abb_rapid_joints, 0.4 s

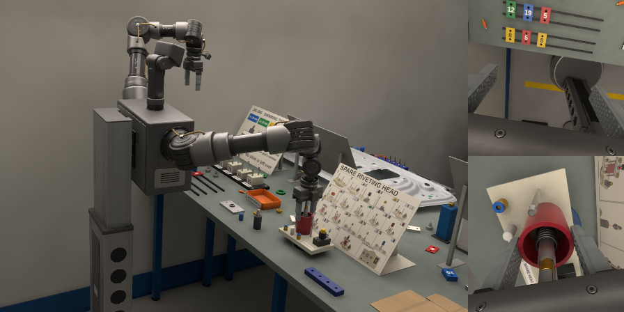R joints 111 39 -127 98 -65 13 -127, 541 -339 109, 0 0 -100, 100 7 0, 58. L joints -7 147 25 102 -84 57 123, 389 419 462, 0 0 -100, 0 -100 0, 110. Torso joints 749. Base. Camera -649 -1840 961, 47 82 -32, 88 -47 7
T_ROB_R: MoveAbsJ [111.3,38.5,-126.5,97.7,-65.3,13.4,-127.0], vmax, fine, tool0;
T_ROB_R: g_MoveTo 57.5;
T_ROB_L: MoveAbsJ [-7.2,146.6,24.9,102.1,-83.6,56.6,122.8], vmax, fine, tool0;
T_ROB_L: g_MoveTo 110.0;
Set_torso [748.6];
Set_base [0.0,0.0,0.0];

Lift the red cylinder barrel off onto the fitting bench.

T_ROB_R: MoveAbsJ [114.9,38.7,-125.5,98.2,-68.2,16.3,-127.2], vmax, fine, tool0;
T_ROB_R: g_MoveTo 52.9;
